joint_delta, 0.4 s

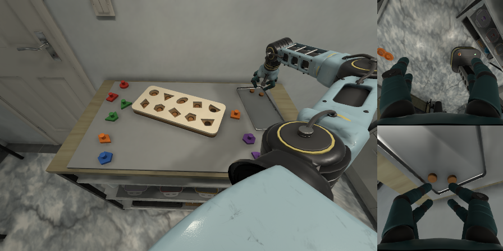R joints 72 100 -86 70 -98 62 136, 321 -764 82, 13 -35 -93, 94 33 1, 30, tips 18 -23 131, 19 23 131, -19 23 131, -19 -23 131. L joints 156 86 -135 109 -79 108 -67, 382 420 247, 0 0 -100, 0 -100 0, 112, tips 19 66 131, 19 -66 131, -19 -66 131, -19 66 131. Torso joints 672. Base. Head -43 51. Camera 107 -53 546, 46 -43 -78, -68 -73 0

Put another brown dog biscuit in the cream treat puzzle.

R491481496434512493496501i500501500m500500500r500500500 B500500500
